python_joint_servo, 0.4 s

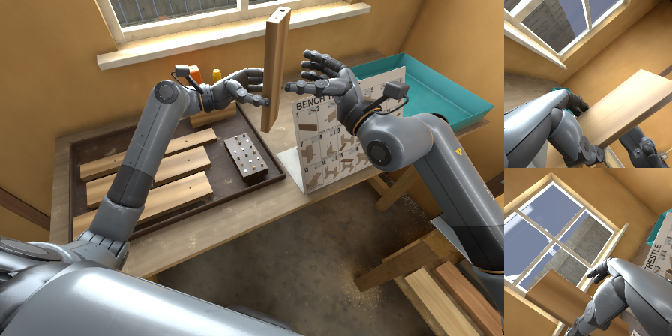R joints 27 38 -25 113 -130 23 -88, 559 49 1241, 15 99 2, 99 -15 -1, 92, tips 17 -8 124, 29 101 125, 6 101 125, -17 101 121. L joints 11 24 3 114 93 -56 41, 570 111 1179, -12 -99 1, -99 12 -1, 63, tips 17 -7 124, 27 -86 125, 6 -87 124, -16 -87 120. Torso joints 752. Base. Camera 121 21 1498, 57 17 -80, 29 -96 0
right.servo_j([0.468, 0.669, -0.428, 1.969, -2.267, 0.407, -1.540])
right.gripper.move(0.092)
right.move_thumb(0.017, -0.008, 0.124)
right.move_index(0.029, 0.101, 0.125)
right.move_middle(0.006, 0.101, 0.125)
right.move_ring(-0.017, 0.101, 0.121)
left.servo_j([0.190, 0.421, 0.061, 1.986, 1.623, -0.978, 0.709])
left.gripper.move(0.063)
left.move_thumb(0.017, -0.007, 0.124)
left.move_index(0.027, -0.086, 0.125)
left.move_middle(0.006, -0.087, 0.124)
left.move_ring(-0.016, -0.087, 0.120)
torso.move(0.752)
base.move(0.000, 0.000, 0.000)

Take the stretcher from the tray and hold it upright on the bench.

right.servo_j([0.507, 0.612, -0.452, 1.936, -2.308, 0.416, -1.542])
right.move_middle(0.006, 0.102, 0.125)
right.move_ring(-0.018, 0.101, 0.121)
left.servo_j([0.189, 0.422, 0.062, 1.988, 1.624, -0.978, 0.710])
left.gripper.move(0.048)
left.move_thumb(0.022, -0.057, 0.111)
left.move_index(0.025, -0.058, 0.121)
left.move_middle(0.006, -0.069, 0.121)
left.move_ring(-0.016, -0.079, 0.120)
